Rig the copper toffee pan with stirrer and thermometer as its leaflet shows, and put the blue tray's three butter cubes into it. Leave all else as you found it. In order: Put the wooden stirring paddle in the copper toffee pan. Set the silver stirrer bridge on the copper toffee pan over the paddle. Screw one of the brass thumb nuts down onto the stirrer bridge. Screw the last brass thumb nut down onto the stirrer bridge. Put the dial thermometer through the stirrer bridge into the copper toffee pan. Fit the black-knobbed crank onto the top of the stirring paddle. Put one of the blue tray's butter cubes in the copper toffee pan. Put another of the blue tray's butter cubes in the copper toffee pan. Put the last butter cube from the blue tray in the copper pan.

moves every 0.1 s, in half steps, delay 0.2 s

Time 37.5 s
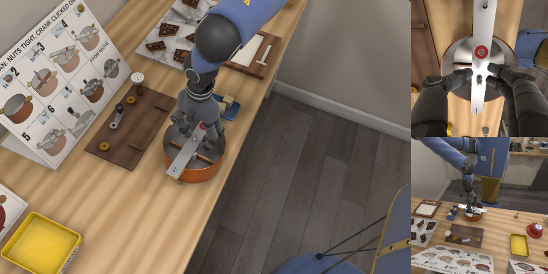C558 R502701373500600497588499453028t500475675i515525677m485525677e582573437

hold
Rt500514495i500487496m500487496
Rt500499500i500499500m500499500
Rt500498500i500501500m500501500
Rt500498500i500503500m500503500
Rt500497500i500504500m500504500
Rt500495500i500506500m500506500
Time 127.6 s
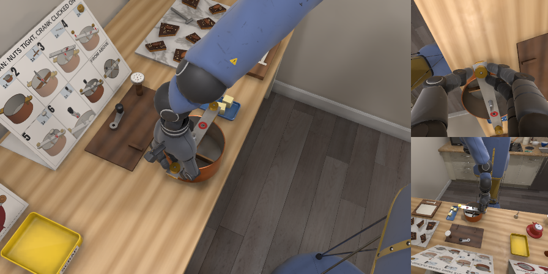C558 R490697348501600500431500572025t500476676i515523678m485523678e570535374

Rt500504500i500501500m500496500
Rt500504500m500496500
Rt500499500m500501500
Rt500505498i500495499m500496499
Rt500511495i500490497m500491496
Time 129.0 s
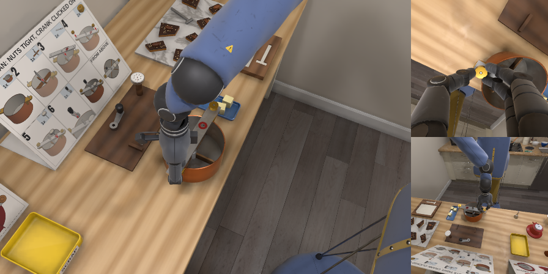C558 R489697347500600500526500597015t500481676i515521677m485517677e568551400

R497498499500600500500
R497498499500600500500
R498498501502600499500e491536525
R500498500502600499500
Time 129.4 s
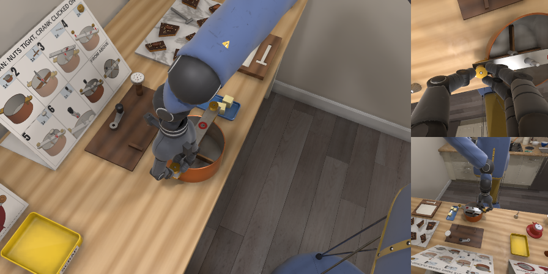C558 R488697347500600499581501558015t500481676i515521678m485517677e566560409

R500498500502600499500
R501498502502598499500e492536523
R503498501500596500500
R503498501500594500500e493534520
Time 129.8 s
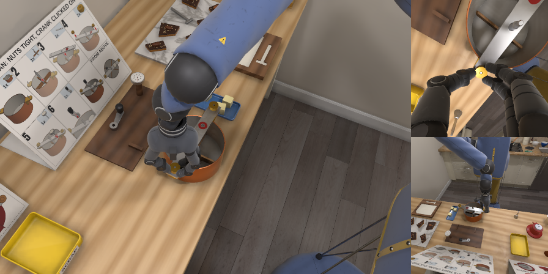C558 R488697348500600500599500486015t500481676i515521678m485517677e565567414

R503498501501594497500
R504498500501590497500e496516506
R504498500500586500500
R506498500502588499500e497524512
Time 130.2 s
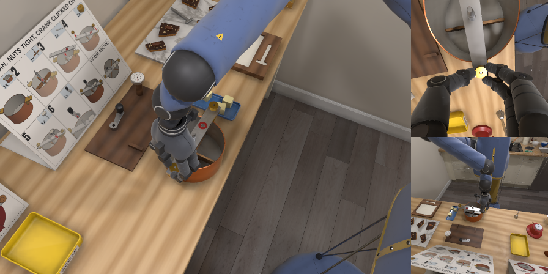C558 R488697348500600500565500424015t500482676i515521678m485517677e564572417

R506498500502592499500
R504498498500586500500
R503496497500568500500e496522510
R503498497499544498500
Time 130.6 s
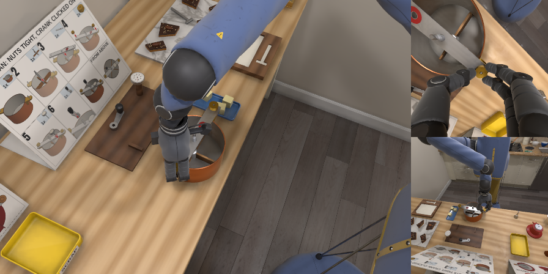C558 R488697349499600500503500400015t500482676i515521678m485517677e564578421

R502498495500520500500
hold
Ri500486495m500490497
hold
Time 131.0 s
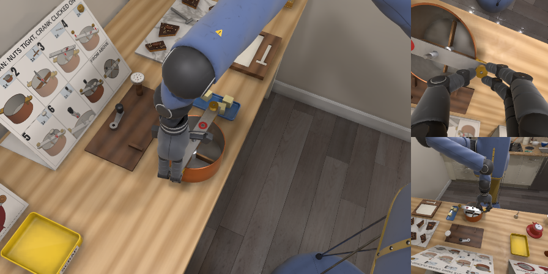C558 R489697349499600500483500401014t500482676i515521678m485515677e564580422

R504498494502504499500
R504498494502516499500e498496494
R504498494500530500500e502480488
R505496496500542500500e503482492
R505496496500548500500i500485494m500494497
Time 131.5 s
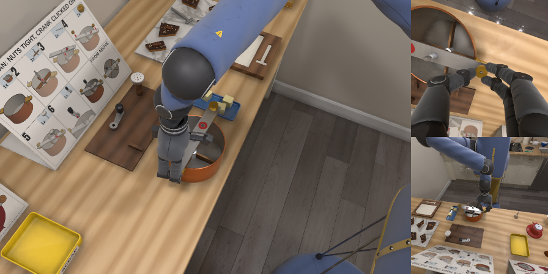C558 R489697349500600500474500403014t500482676i515521678m485514677e564577420

R504496494500552500500
R504496494499552498500e496518506
R503498492499552498500e500492494
R501496493500554500500e500484489
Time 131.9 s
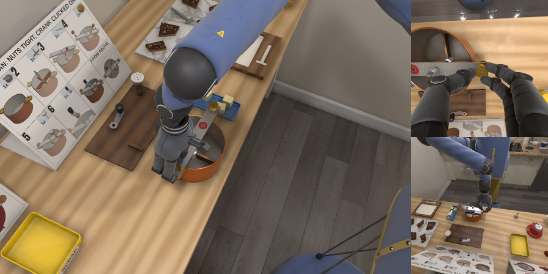C558 R489697349500600500441500419014t500482676i515521678m485513676e564579421

R500496494500554500500
R500496496500552500500i500488496m500490497
R499498498500552500500e498512505
R500498496500552500500i500489496m500487496
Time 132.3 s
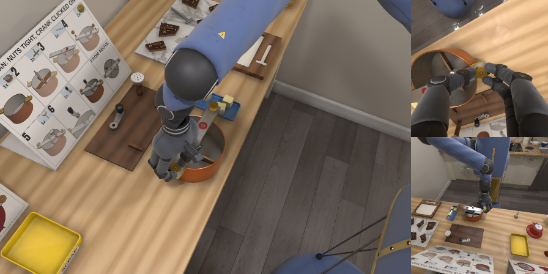C558 R490697349500600500414500449014t500482676i515519677m485517677e564578421

R502498495500554500500e498498496
R502498495500554500500e501486491
R502498495502554499500
R501498497500542500500i500491496m500484494
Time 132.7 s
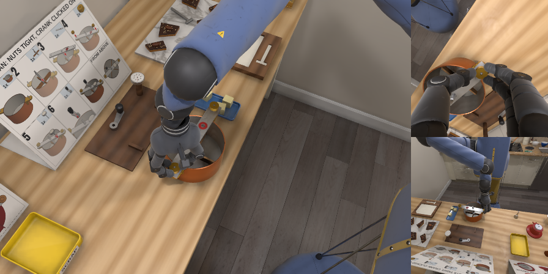C558 R490697348500600500400500490015t500482676i515518677m485519678e564577420

R500498500500520500500
hold
Ri500493497m500481493
hold
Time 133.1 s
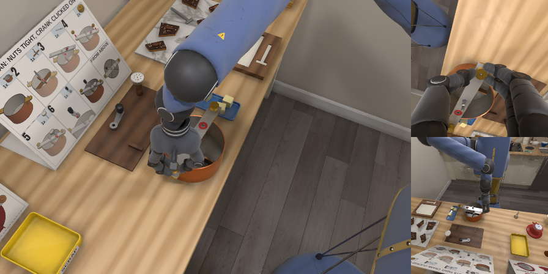C558 R490697348500600501400500509015t500482676i515517677m485521678e564578420

R503498501t500508497i500496499m500490497
Rt500499500i500499500m500499500
Rt500498500i500501500m500501500
Rt500497500i500502500m500502500
Rt500497500i500503499m500503500
Rt500492500i500507500m500507500
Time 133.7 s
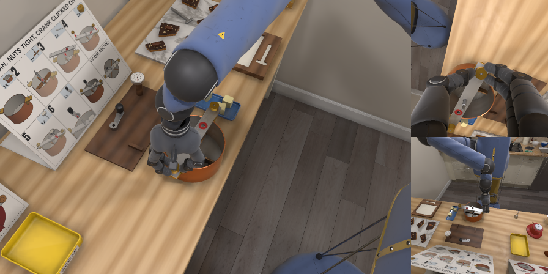C558 R490697348500600500400500510020t500479676i515520678m485523679e564578421

Ri500508500m500505500
Rt500494500i500508500
Ri500503500
hold
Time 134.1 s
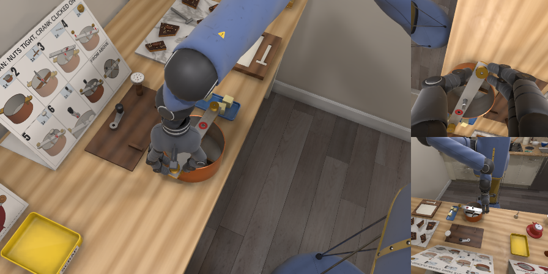C558 R490697348500600500400500510035t500472676i515528677m485528679e564578421

Ri500499501
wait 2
R501496497
R501496497500488500500e501494497
R501494497500466500500
R499494498500442500500
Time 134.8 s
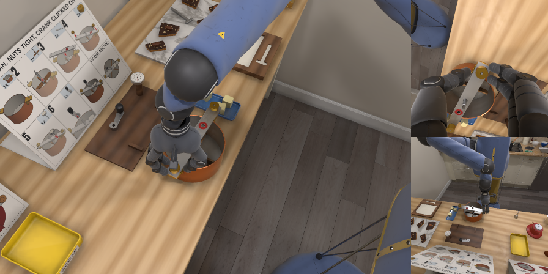C558 R490697348500600500400500508036t500471676i515529678m485528679e564577420

R500496500500420500500e503476488
R500498500500406500500
R499498498500404500500e504472483
R498498496500406500500
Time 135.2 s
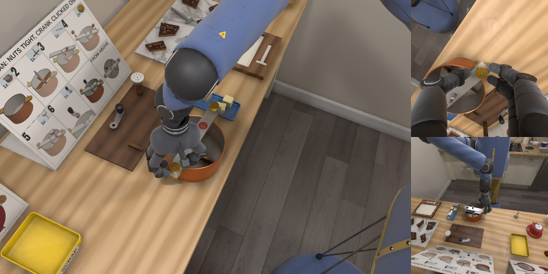C558 R490697349500600500409500459036t500471676i515529678m485528679e565572418

R499500498500424500500
R500502500500444500500e502486490
R499500498498472501500
R501498497500492500500
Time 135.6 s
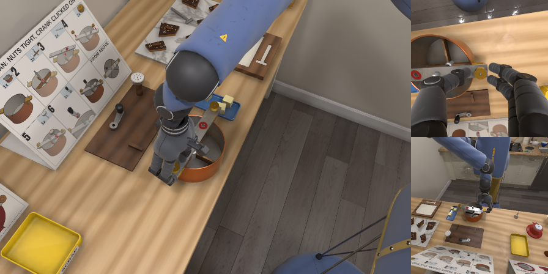C558 R489697349500600500451500413036t500470676i515529678m485528679e566567414

R501498497
hold
hold
Ri500499500m500498500
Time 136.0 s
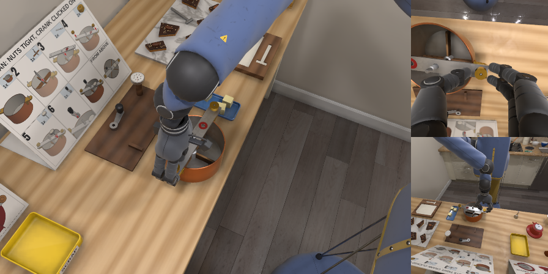C558 R489697349500600500459500409036t500470676i515529678m485528679e566566414

Rt500504501i500494500m500494500
hold
Ri500494500m500494500
Rt500505500i500494500m500494500
Rt500506500i500494500m500494500
